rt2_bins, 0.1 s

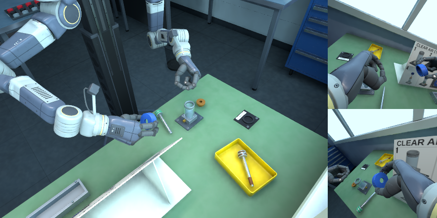R 506 -213 200, -15 80 -58, 98 18 0, 46, tips 15 15 124, 24 76 125, 7 77 125, -10 43 56, -22 42 51. L 475 -17 184, 23 -82 -53, -96 -26 -1, 0, tips 17 -39 106, 19 -51 108, 7 -44 68, -10 -41 60, -22 -40 54. Base. Camera 907 -459 751, -53 43 -73, 68 73 -7

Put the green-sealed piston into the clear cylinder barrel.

0 128 128 128 128 128 128 171 128 128 128 128 128 128 128 128 128 128 128 128 128 128 128 128 128 128 128 128 128 254 128 128 128 128 128 128 128 128 128 128 128 128 128 128 128 119 108 132
